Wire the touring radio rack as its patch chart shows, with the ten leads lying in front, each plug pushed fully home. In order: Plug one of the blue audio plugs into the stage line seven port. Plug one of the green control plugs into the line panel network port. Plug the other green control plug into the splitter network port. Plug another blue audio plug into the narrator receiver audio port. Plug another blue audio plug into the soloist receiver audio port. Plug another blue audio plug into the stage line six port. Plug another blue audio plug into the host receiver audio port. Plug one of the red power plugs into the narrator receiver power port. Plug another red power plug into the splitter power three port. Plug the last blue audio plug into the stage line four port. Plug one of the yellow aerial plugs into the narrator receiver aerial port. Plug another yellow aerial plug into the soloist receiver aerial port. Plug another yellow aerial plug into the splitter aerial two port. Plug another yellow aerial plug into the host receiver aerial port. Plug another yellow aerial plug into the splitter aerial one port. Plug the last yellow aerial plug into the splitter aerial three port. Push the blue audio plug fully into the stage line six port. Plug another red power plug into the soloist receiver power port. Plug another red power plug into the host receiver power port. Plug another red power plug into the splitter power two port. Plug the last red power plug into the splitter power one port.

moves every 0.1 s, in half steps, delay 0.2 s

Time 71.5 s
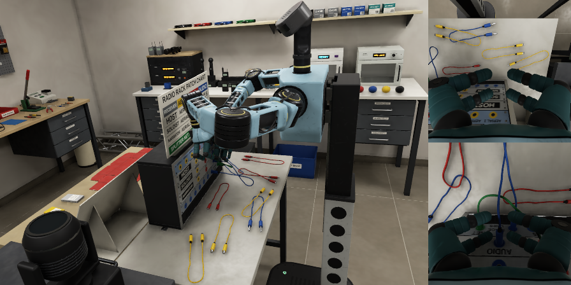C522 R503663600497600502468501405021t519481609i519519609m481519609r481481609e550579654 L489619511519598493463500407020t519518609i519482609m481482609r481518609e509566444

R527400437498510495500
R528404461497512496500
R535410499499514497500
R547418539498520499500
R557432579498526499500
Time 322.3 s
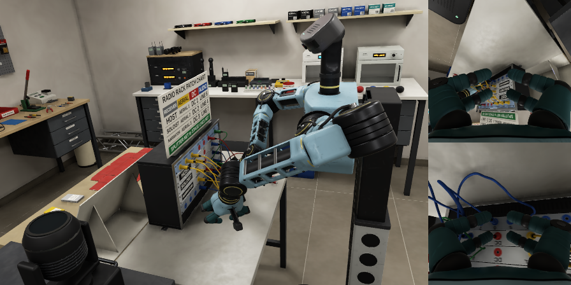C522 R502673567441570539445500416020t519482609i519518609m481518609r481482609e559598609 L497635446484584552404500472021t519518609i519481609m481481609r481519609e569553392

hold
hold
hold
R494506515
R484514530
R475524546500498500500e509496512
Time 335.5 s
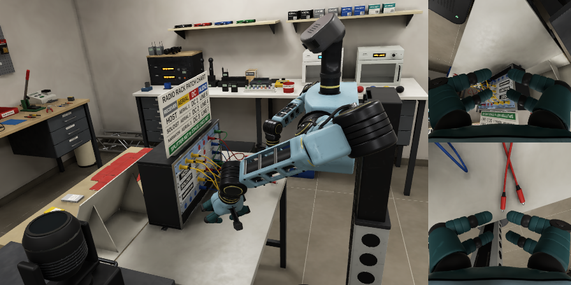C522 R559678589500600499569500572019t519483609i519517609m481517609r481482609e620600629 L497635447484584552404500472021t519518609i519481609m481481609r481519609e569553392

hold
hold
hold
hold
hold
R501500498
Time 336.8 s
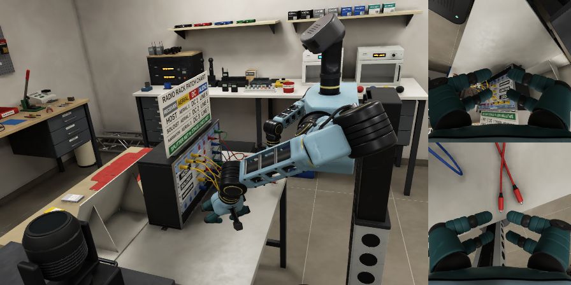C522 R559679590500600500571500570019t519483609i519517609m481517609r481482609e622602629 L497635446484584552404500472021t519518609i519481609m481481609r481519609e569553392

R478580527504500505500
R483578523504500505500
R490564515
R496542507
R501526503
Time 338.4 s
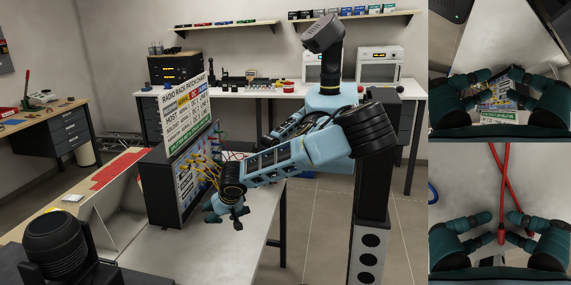C522 R555698594498600503571500570017t519484609i519517609m481516608r481484608e619612625 L497635446484584552404500472021t519518609i519481609m481481609r481519609e569553392

Rt500505500i500495500m500496501r500504501
Rt500505500i500495500m500501501r500499501
Rt500505500i500495500
Rt500505500i500495500
Rt500505500i500495500
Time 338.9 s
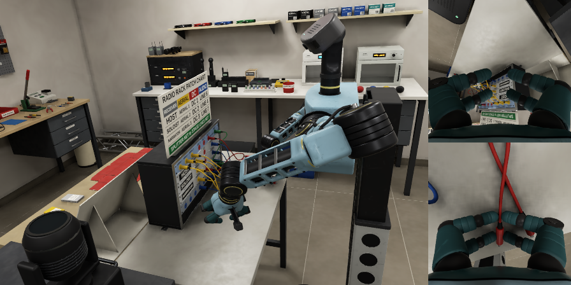C522 R555698594498600503571500570001t519492609i519509609m481513608r481487608e619612625 L497635446484584552404500472021t519518609i519481609m481481609r481519609e569553392

Rt500501500i500499500
Rt500502498i500496497m500497499r500503499
Rt500504496i500493495m500493497r500507497
Rt500506496i500491494m500492496r500508496
R502498501t500506496i500491494
R502488501
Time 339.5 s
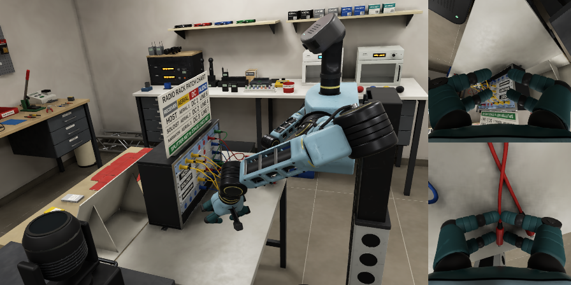C522 R555698594497600503571500570000t519493609i519508609m481512608r481488607e619612625 L497635446484584552404500472021t519518609i519481609m481481609r481519609e569553392

R502470501
R500452496500496500500
R494442481499482497500
R484442457497460496500
R474440436496434495500
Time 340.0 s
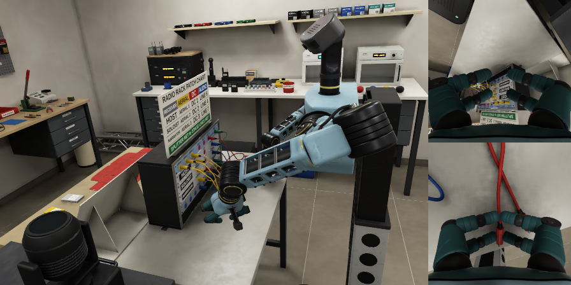C522 R555693594497600503571500571000t519493609i519508609m481512608r481488608e619609626 L497634447484584552404500472021t519518609i519481609m481481609r481519609e569553392

R463434425497410496500
R457428420499392497500
R456424417499382497500
R457424420499378497500e411522483
R459426425500378500500m500493496r500507496
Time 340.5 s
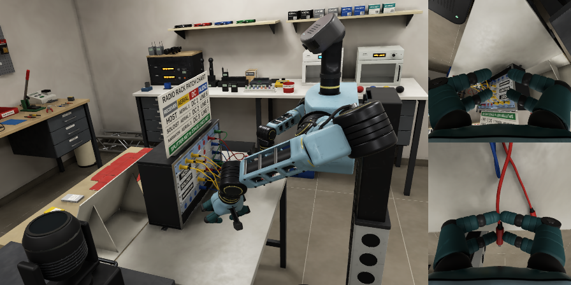C522 R548679580499600501520500598000t519494609i519508609m481511608r481488608e608615624 L497635447484584552404499472021t519518609i519481609m481481609r481519609e569553392

R459432432500376500500
R458438439500376500500
R459442446500378500500
R462446452500380500500
R460452465498382499500
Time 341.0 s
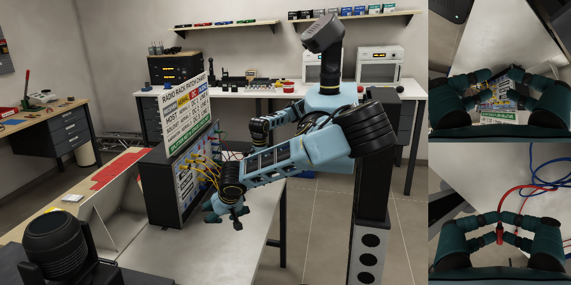C522 R539664565500600501435499576000t519494609i519507609m481511608r481488608e589617620 L497635446484584552404500472021t519518609i519481609m481481609r481519609e569553392

R457462483498386499500
R451470503500386500500e456466497
R445476518499382502500e464462499
R435482531499380502500
R428490540499378502500
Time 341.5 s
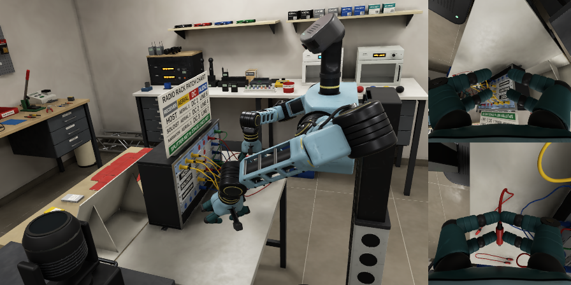C522 R529655560500600500400500499000t519494609i519507609m481511608r481488608e577612618 L497635446484584552404500472021t519518609i519481609m481481609r481519609e569553392

R418500551504380497500
R411510559510382494500
R406516560524396490500
R410520556540420485500
R421520546542448489500
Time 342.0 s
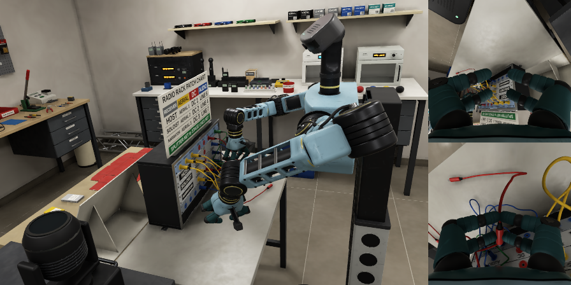C522 R512654570502600503438504422000t519494609i519507609m481511608r481488608e569605615 L497635446484584552404499472021t519518609i519481609m481481609r481519609e569553392

R438516535531474494500
R455512524516490500500
R473506517
R487504511
R494502506
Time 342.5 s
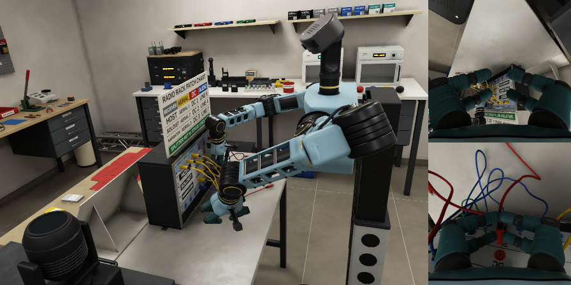C522 R497658578506597525465525410000t519494609i519507608m481511608r481488608e558602606 L497635446484584552404500472021t519518609i519481609m481481609r481519609e569553392

hold
hold
hold
hold
hold
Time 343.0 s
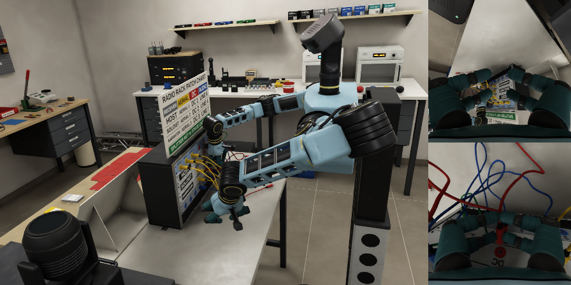C522 R495659579505597525465525410000t519494609i519507608m481511608r481488608e558602605 L497635446484584552404500472021t519518609i519481609m481481609r481519609e569553392

hold
hold
R504498502
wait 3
R495500504500498500500
R489500508501496498500
R484500509501494498500
R483498511
R486498508
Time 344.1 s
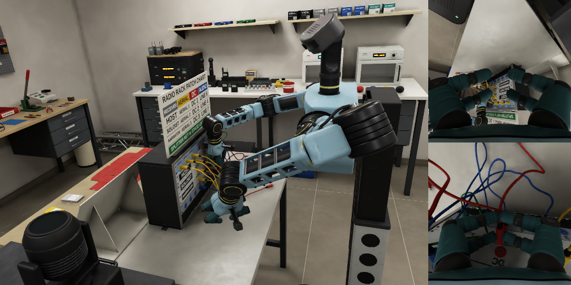C522 R494659580505597526466526410000t519494609i519507608m481511608r481488608e557602604 L497635446484584552404500472021t519518609i519481609m481481609r481519609e569553392

R493498505
hold
R501498503
hold
hold
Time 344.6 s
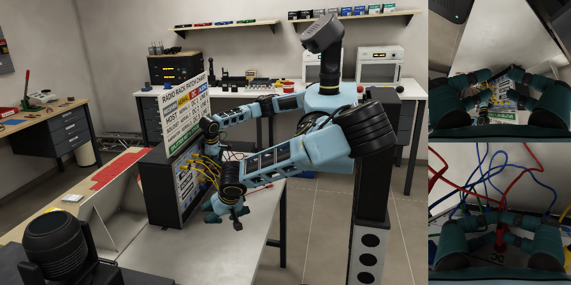C522 R491659581505596526467526409000t519494609i519507608m481511608r481488608e556602603 L497635446484584552404500472021t519518609i519481609m481481609r481519609e569553392

R502500501
hold
hold
R500498500
hold
hold
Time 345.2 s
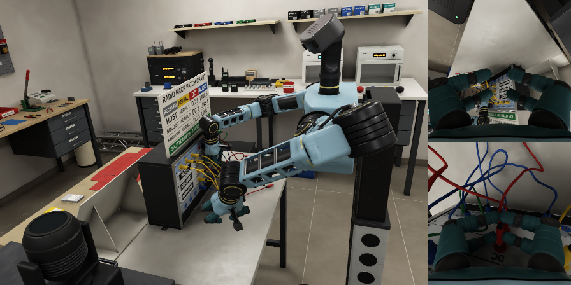C522 R491659581505596526467526409000t519494609i519507608m481511608r481488608e556602603 L497635446484584552404500472021t519518609i519481609m481481609r481519609e569553392

hold
R501500503
R498500504
R495498504
R495498504
R495498504
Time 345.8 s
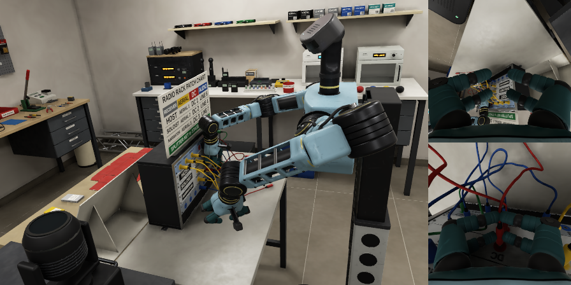C522 R490659581505596526468526409000t519494609i519507608m481511608r481488608e555602603 L497635446484584552404500472021t519518609i519481609m481481609r481519609e569553392

R493500505
R490500506
R486500508
R484500509
R483500511
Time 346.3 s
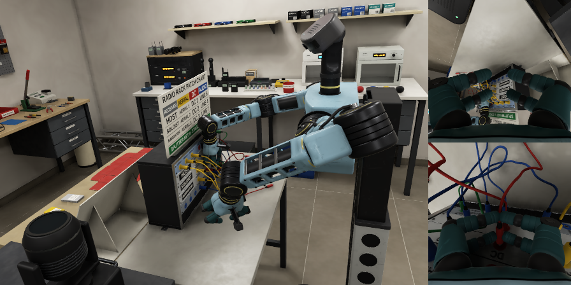C522 R489659581505596526468526409000t519494609i519507608m481511608r481488608e555601602 L498634446484584552404499472021t519518609i519481609m481481609r481519609e569553392

hold
R489502508500500500500
hold
hold
hold
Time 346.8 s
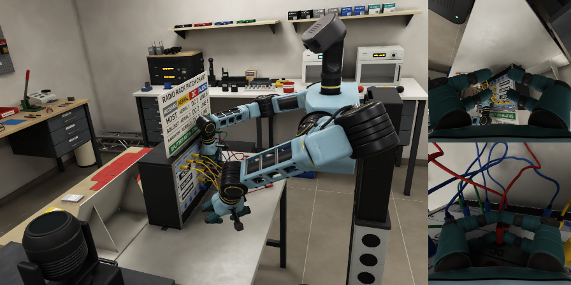C522 R488659582504596526468526409000t519494609i519507608m481511608r481488608e554601601 L498634446484584552404499472021t519518609i519481609m481481609r481519609e569553392

R500500504500500500500
R505500503
R508500502
R508500502
hold
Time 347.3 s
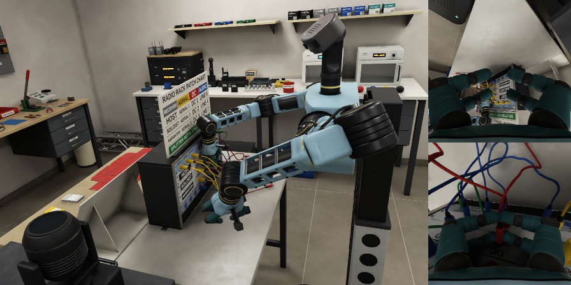C522 R488659582504596527468526409000t519494608i519507608m481511608r481488608e554601602 L497635446484584552404500472021t519518609i519481609m481481609r481519609e569553392

R506498501
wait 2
Rt500503497i500494496m500494496r500506496
Rt500497499i500501498m500499499r500501498
Rt500491500i500508500m500504500r500496500
Rt500489501i500511501m500506501r500494501
Rt500490501i500510501m500506501r500494501
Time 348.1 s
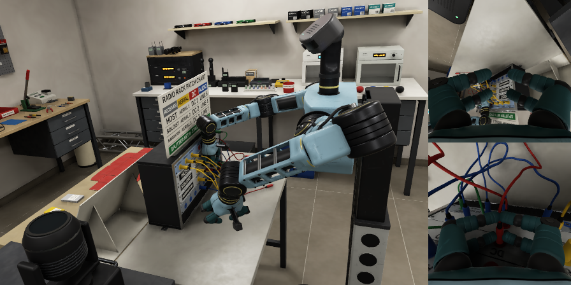C522 R488658582504596526468526409000t519492608i519508608m481512608r481488608e555601602 L497635446484584552404500472021t519518609i519481609m481481609r481519609e569553392

Rt500496501i500505501r500497501
R502500501t500499500m500502500
hold
R503496499
R506486497
R512474491e502484508
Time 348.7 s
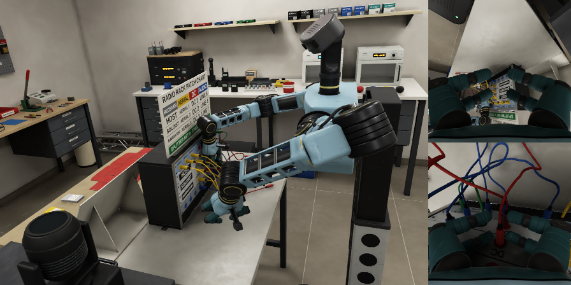C522 R488659582504596526468526409019t519482609i519518609m481518609r481482609e555601602 L497635446484584552404500472021t519518609i519481609m481481609r481519609e569553392

R520462484496498500500
R538450475487500500500
R565440469477500501500
R591434467469502503500
R608436470463502505500
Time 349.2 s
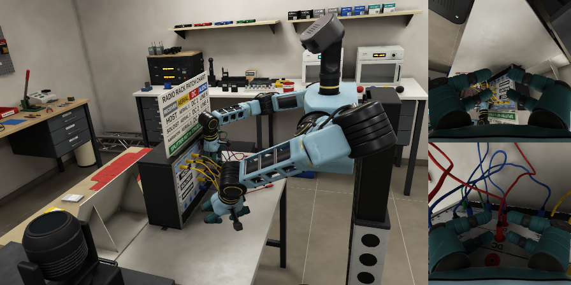C522 R492652578504597523468523408019t519482609i519518609m481518609r481482609e558599607 L497635446484584552404500472021t519518609i519481609m481481609r481519609e569553392

R608448490468504505500
R599466520476504503500
R587486550
R581498573495504497500
R574510595
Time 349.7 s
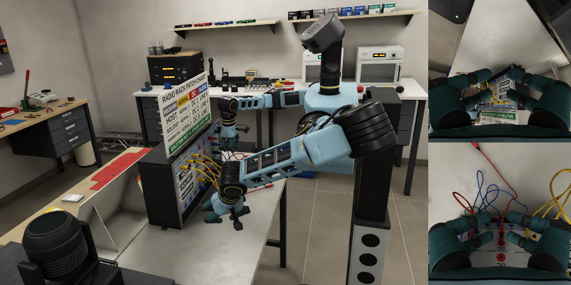C522 R513641576499600502466501406019t519482609i519518609m481518609r481482609e575600621 L497635446484584552404500472021t519518609i519481609m481481609r481519609e569553392

R565522615499504497500
R557534629
R549542636499504497500
R539550637501504498500
R529560639
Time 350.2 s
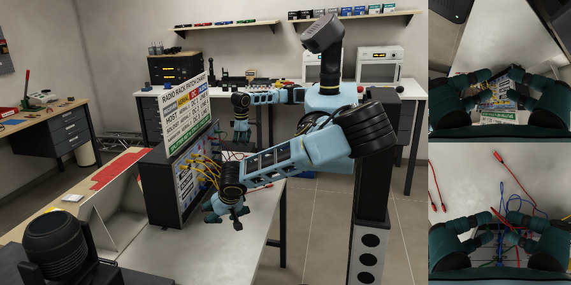C522 R527645598500600500464500407019t519482609i519518609m481518609r481482609e598597630 L497635446484584552404500472021t519518609i519481609m481481609r481519609e569553392

R521570641502506501500e547490505
R517576644502506501500e529496502
R513578644502506501500e512504500
R504580643502506501500
R497578635
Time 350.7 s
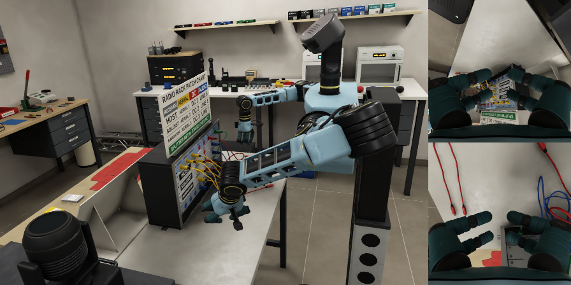C522 R532659628500600499461499408019t519482609i519518609m481518609r481482609e608596631 L497634447484584552404500472021t519518609i519481609m481481609r481519609e569553392

R492574623504504502500
R493562601504504500500
R493546576
R496530550
R495518529
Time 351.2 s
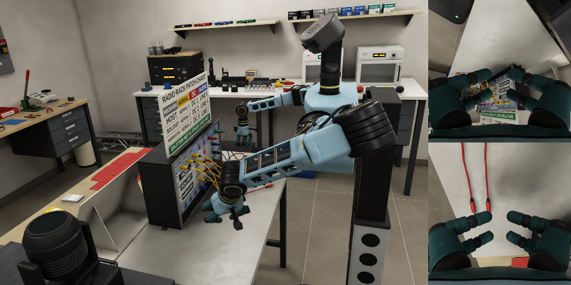C522 R531674654501600499458499409019t519482609i519518609m481518609r481482609e600601629 L497634447484584552404499472021t519518609i519481609m481481609r481519609e569553392

R499508515
R499504506
hold
R500500500
hold
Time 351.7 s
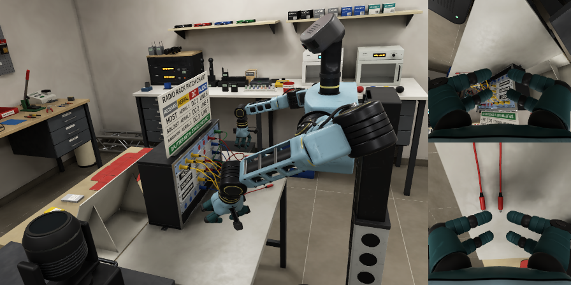C522 R530678660501600500457500410019t519482609i519518609m481518609r481482609e597603628 L497634447484584552404499472021t519518609i519481609m481481609r481519609e569553392

hold
hold
hold
R499498497
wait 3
R510518494
R517538489498502499500
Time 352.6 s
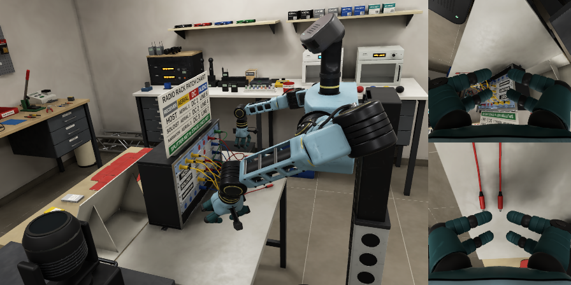C522 R530678660501600500457500410019t519482609i519518609m481518609r481482609e596603628 L497635447484584552404500472021t519518609i519481609m481481609r481519609e569553392

R529566484
R536582481497502496500
R529580484497500496500
R519564490
R509542496
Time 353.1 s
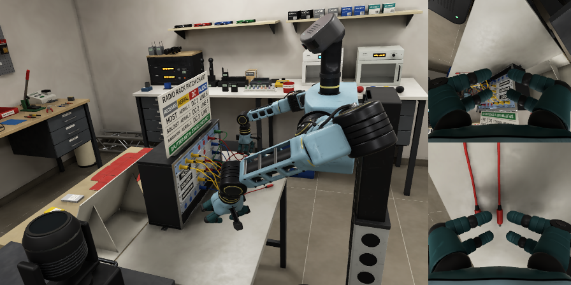C522 R535691657502600499457500410019t519482609i519518609m481518609r481482609e598607627 L497634447484584552404499472021t519518609i519481609m481481609r481519609e569553392

R504526497
R501514498
R503510499
R503508499
R503508499
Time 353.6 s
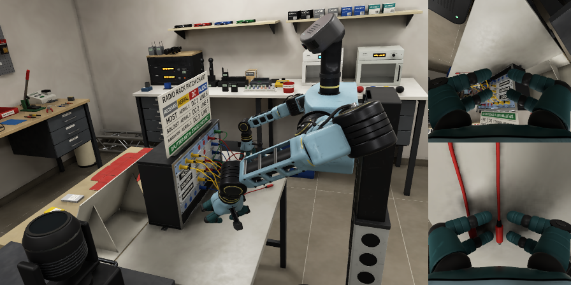C522 R536697657503600498457500410019t519482609i519518609m481518609r481483609e596610626 L497635447484584552404500472021t519518609i519481609m481481609r481519609e569553392

hold
Rm500500501
hold
Rr500499501
Rm500500501
Rm500500502
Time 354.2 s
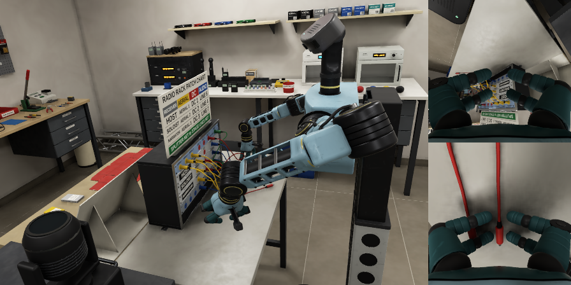C522 R536698657502600499457500410019t519482609i519517609m481517608r481483608e596610625 L497635446484584552404500472021t519518609i519481609m481481609r481519609e569553392

Rt500505500i500495500m500496501r500504501
hold
Rt500505500i500495500m500496501r500504501
Rt500505500i500495500m500496501r500504501
Rt500505500i500495500m500496501r500504501
Rt500505500i500495500m500501501r500499501
Rt500505500i500495500
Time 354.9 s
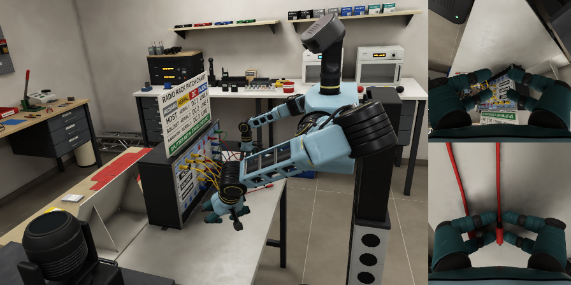C522 R536698657502600499457500410004t519490609i519510609m481512608r481488608e596610625 L497635446484584552404500472021t519518609i519481609m481481609r481519609e569553392

Rt500505500i500495500
Rt500505500i500495500
Rt500501499i500498499m500498500r500502500
Rt500503497i500494496m500494498r500506498
Rt500505495i500491493m500491495r500509495
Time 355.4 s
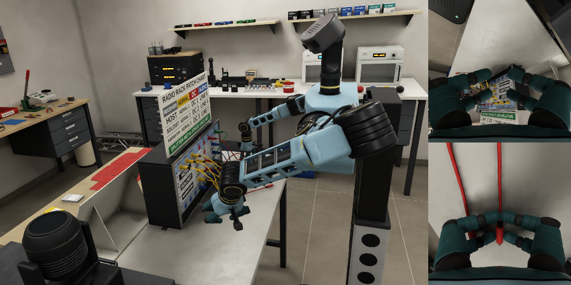C522 R536698657502600499457500410000t519494610i519508610m481513609r481487609e596610625 L497635446484584552404500472021t519518609i519481609m481481609r481519609e569553392

R503498499
R503486499
R504468497
R506448494e526470514
R517434477501498503500e548458521
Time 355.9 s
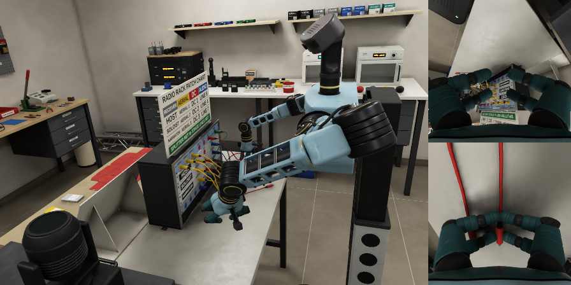C522 R536696656503600498457500410000t519494609i519507609m481512608r481489608e597609626 L497635447484584552404500472021t519518609i519481609m481481609r481519609e569553392

R532428449502494505500e575444525
R546420420503492506500
R555412395504492502500
R558404381503494499500
R558400377502494496500
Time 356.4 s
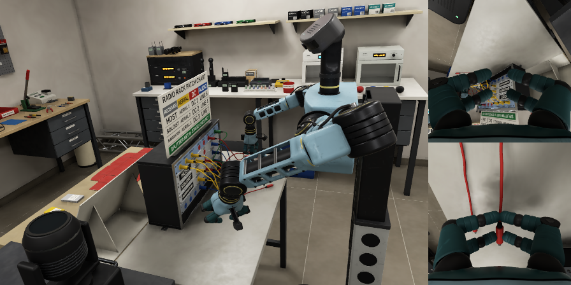C522 R542680645499600502460501408000t519494609i519507609m481511608r481489608e613598631 L497634447484584552404500472021t519518609i519481609m481481609r481519609e569553392

R552406380502494496500
R539420387502494496500
R523432383505496496500
R507438370508498493500
R496440357511500492500
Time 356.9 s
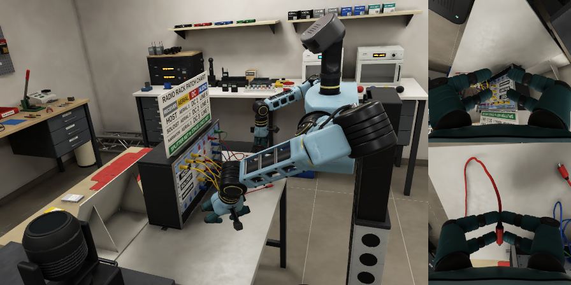C522 R551662620500600506464505407000t519494609i519507609m481511608r481489608e624588630 L497634447484584552404500472021t519518609i519481609m481481609r481519609e569553392

R492442355514500492500
R486448367515500492500
R475458386517500493500
R452468396518500492500e338546471
R424472393524500490500e302516449
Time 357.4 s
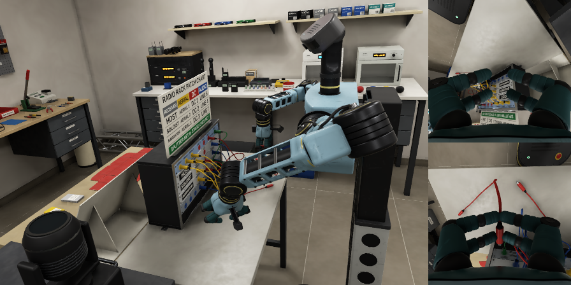C522 R549650592505599516465517408000t519494609i519507609m481512608r481489608e606598631 L497635446484584552404499472021t519518609i519481609m481481609r481519609e569553392

R408474393527500488500e290478429
R405476398528500490500e307450411
R415480422527500492500e351436414
R426486453523498496500e395442425
R418494487523498496500e421436432
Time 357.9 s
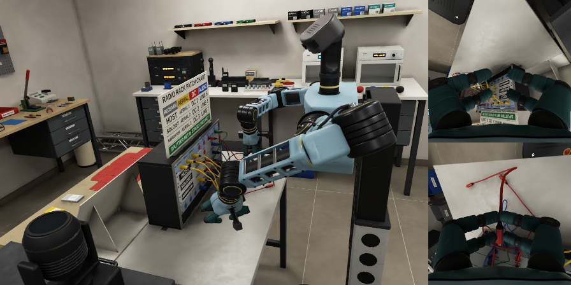C522 R531645571514593535467537413000t519494609i519507609m481512608r481489608e566595616 L497635446484584552404500472021t519518609i519481609m481481609r481519609e569553392

R396502519524496497500e431426430
R378506541527496496500e437418420
R371508548526496498500e443428412
R386506547521496500500e455450419
R413506539
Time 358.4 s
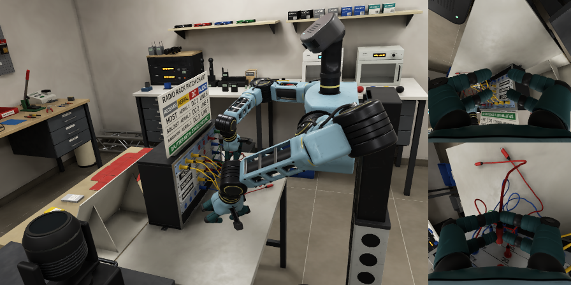C522 R509646574517584552470555422000t519494609i519507609m481512608r481489608e550580599 L497635446484584552404499472021t519518609i519481609m481481609r481519609e569553392

R444506531
R470506522
R485506515
R493504508
hold
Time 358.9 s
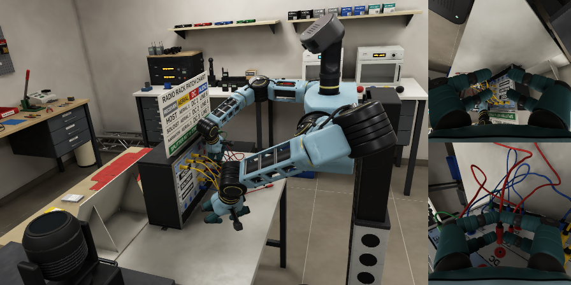C522 R496647580516581557471559425000t519494609i519507609m481512608r481489608e546578591 L497635446484584552404499472021t519518609i519481609m481481609r481519609e569553392

hold
hold
hold
hold
hold
hold
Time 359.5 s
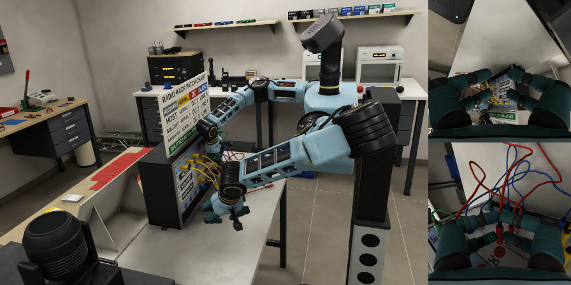C522 R495647580516581556471558424000t519494609i519507609m481512608r481489608e546578591 L497635446484584552404500472021t519518609i519481609m481481609r481519609e569553392

R504500502
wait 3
R497498505
R489498508502498501500
R484498509
R484498509
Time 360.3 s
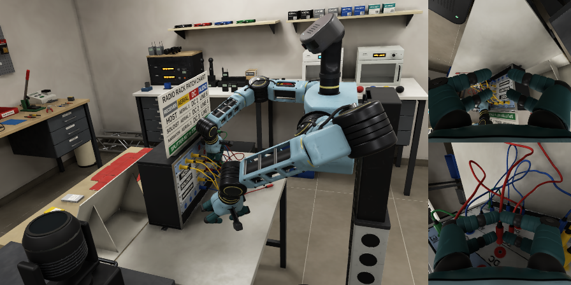C522 R495647581516581556471558424000t519494609i519507609m481512608r481489608e546578591 L497635446484584552404500472021t519518609i519481609m481481609r481519609e569553392

R487498507500498500500
R492500507
hold
hold
hold
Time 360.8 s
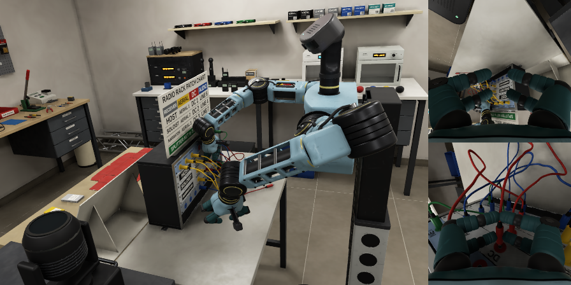C522 R491647582515581557472559424000t519494609i519507609m481512608r481489608e545579590 L497635446484584552404500472021t519518609i519481609m481481609r481519609e569553392

R503498499
R501496498
hold
R500498500
hold
hold
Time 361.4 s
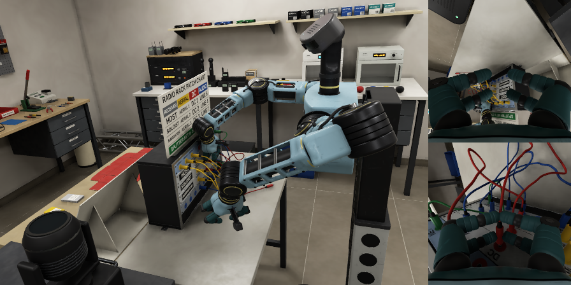C522 R491647582515581557472559424000t519494609i519507609m481512608r481489608e545579589 L497635446484584552404500472021t519518609i519481609m481481609r481519609e569553392

hold
R502498501
R499498502
R496498503
R495498504
R495500504
R495500504
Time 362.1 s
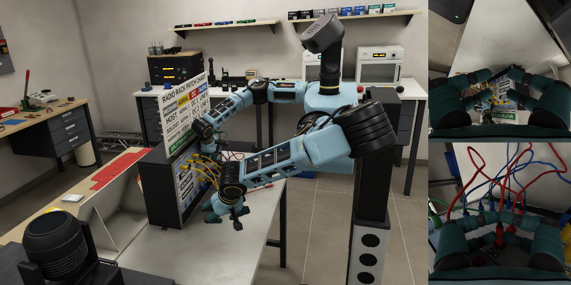C522 R490647582515581557472559424000t519494609i519507609m481512608r481489608e545579588 L497635446484584552404500472021t519518609i519481609m481481609r481519609e569553392

R493500505
R487498507
R485498508
R484498509
R486500508
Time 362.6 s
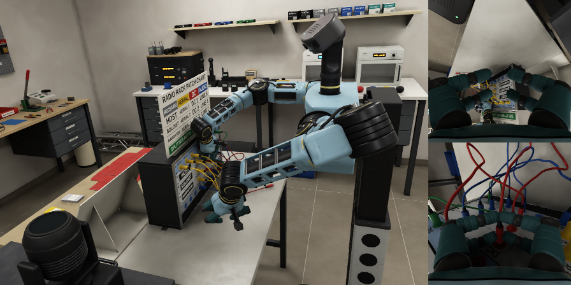C522 R489647583515581557472559424000t519494609i519507609m481512608r481489608e544580587 L498634446484584552404499472021t519518609i519481609m481481609r481519609e569553392

R486500508
hold
hold
R494500506
hold
